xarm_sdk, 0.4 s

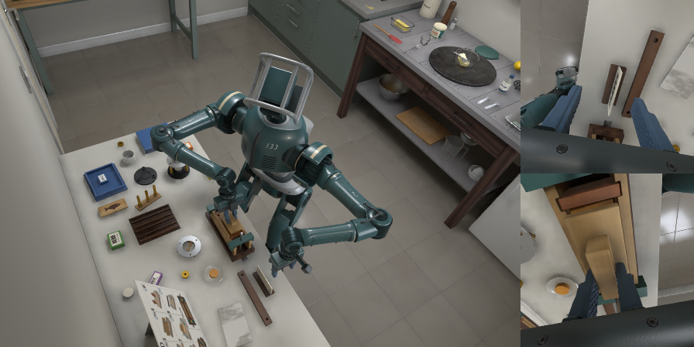R 323 50 130, 9 24 -97, -94 33 0, 21. L 383 355 188, 1 0 -100, 94 -33 1, 62. Base. Camera 981 613 1449, -53 -37 -76, -64 76 9
right.set_servo_cartesian([323.5, 50.1, 130.4, -180.0, 15.0, -109.5])
right.set_gripper_position(166)
left.set_servo_cartesian([383.3, 355.2, 188.1, 179.4, -0.2, 70.7])
left.set_gripper_position(476)
base.move(0.0, 0.0, 0.0)

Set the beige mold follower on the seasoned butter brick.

right.set_servo_cartesian([322.8, 50.3, 107.5, -180.0, 15.0, -109.4])
right.set_gripper_position(70)
left.set_servo_cartesian([383.1, 355.2, 187.4, 179.4, -0.2, 70.7])
base.move(0.1, 0.2, 0.0)
